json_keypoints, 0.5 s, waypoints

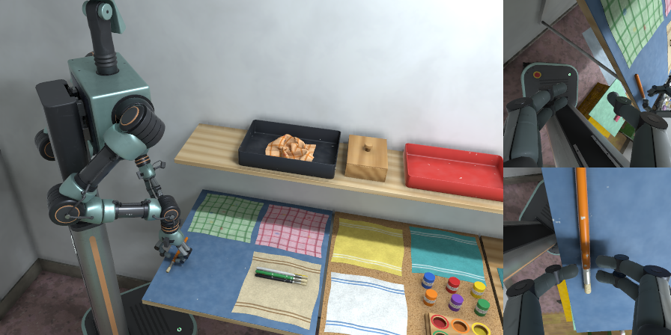R 125 -217 796, 1 1 -100, 70 -71 0, 22, tips 0 -20 129, 12 19 130, -12 19 131. L 186 93 834, 14 -54 -83, 1 -84 55, 59, tips 0 39 146, 12 -38 146, -12 -38 146. Base. Camera -216 -1330 1975, 42 71 -56, 87 -49 2
{"right": {"points": [123.7, -218.8, 915.8, 110.2, -202.3, 795.9, 139.9, -232.3, 795.8], "thumb": [0.0, -20.2, 129.3], "index": [11.5, 19.3, 130.4], "middle": [-11.5, 19.0, 130.8]}, "left": {"points": [168.4, 157.7, 933.5, 186.0, 59.6, 855.8, 185.2, 126.0, 812.3], "thumb": [0.0, 38.8, 145.6], "index": [11.5, -37.7, 146.4], "middle": [-11.5, -37.7, 146.4]}, "base": [0.0, 0.0, 0.000]}

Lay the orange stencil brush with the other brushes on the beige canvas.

{"right": {"points": [127.7, -213.6, 898.3, 113.3, -197.5, 778.4, 142.9, -227.9, 778.3], "thumb": [0.0, -20.4, 129.3], "index": [11.5, 19.4, 130.3], "middle": [-11.5, 19.1, 130.7]}, "left": {"points": [168.5, 157.8, 933.6, 186.1, 59.7, 855.8, 185.2, 126.2, 812.3], "thumb": [0.0, 39.1, 145.6], "index": [11.5, -38.0, 146.4], "middle": [-11.5, -38.0, 146.4]}, "base": [-0.1, -0.2, -0.001]}
